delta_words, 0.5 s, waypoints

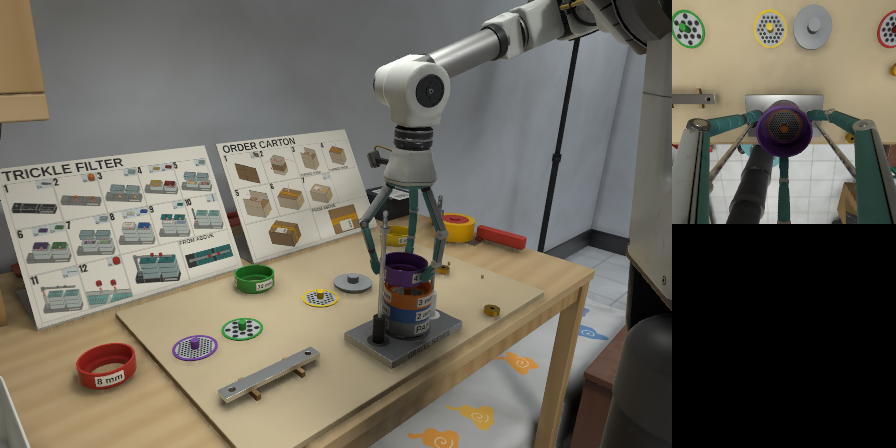R 121 341 757, 0 100 0, 98 0 20, 78, tips 0 -45 199, 39 23 200, -40 23 200. Base. Camera 1301, 1 33 94, 100 -2 0

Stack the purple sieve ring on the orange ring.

R right 8 down 2 near 10 tipaway 0 close 15t500502500i496498500m504498500 B500500500
